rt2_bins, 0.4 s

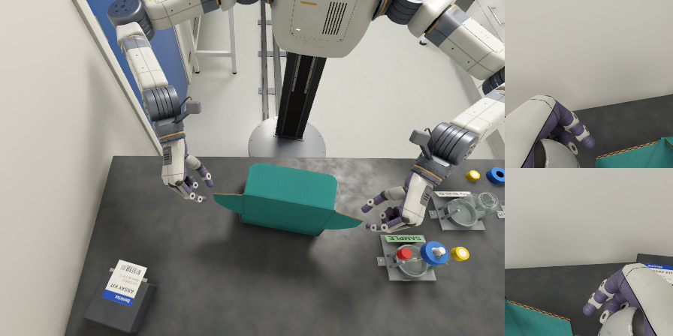R 653 -215 1019, 15 62 -77, 99 -16 6, 14, tips 15 27 124, 15 67 126, 6 43 74, -10 40 66, -21 39 60. L 653 170 1032, 16 -63 -76, -98 -19 -6, 13, tips 15 -27 125, 15 -66 125, 7 -44 74, -10 -40 66, -21 -39 60. Base. Camera 892 -65 1638, -46 -7 -89, -18 98 1

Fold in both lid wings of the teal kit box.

0 131 133 127 132 131 124 220 128 128 128 128 128 128 128 128 128 128 128 128 128 128 128 131 131 120 127 131 128 220 128 128 128 128 128 128 128 128 128 128 128 128 128 128 128 128 128 128
